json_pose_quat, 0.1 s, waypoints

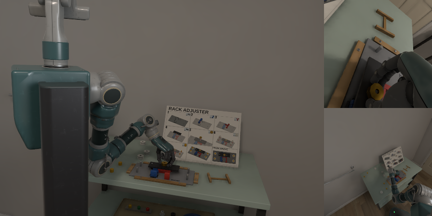R 242 -520 905, 0 -1 -100, -73 -69 1, 26, tips 15 25 125, 23 65 126, 6 67 126, -10 41 66, -22 39 59. Base. Camera -828 109 1478, 85 -47 -23, -47 -88 7
{"arm": {"position": [0.242, -0.520, 0.905], "rotation": [0.003, 0.918, -0.396, 0.000], "gripper": 0.026, "thumb": [0.015, 0.025, 0.125], "index": [0.023, 0.065, 0.126], "middle": [0.006, 0.067, 0.126], "ring": [-0.010, 0.041, 0.066], "little": [-0.022, 0.039, 0.059]}, "base": [0.000, 0.000, 0.000]}

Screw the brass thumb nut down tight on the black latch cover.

{"arm": {"rotation": [0.002, 0.918, -0.396, 0.000], "gripper": 0.023, "thumb": [0.015, 0.023, 0.125], "index": [0.023, 0.060, 0.126], "middle": [0.007, 0.061, 0.126], "ring": [-0.010, 0.041, 0.065], "little": [-0.021, 0.040, 0.059]}}
